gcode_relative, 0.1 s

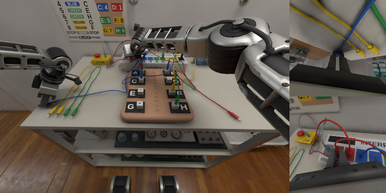R 703 71 76, 71 29 -64, 38 -93 0, 10. L 405 414 16, -27 59 -76, -91 -42 0, 11. Base. Head 0 46. Camera 121 0 345, 70 0 -72, 0 -100 0

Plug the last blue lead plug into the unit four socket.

T1 G91 G1 X0.0 Y0.0 Z0.0 A0.0 B0.0 C0.0 S0.0
T2 G91 G1 X0.0 Y0.0 Z0.0 A0.0 B0.0 C0.0 S0.0
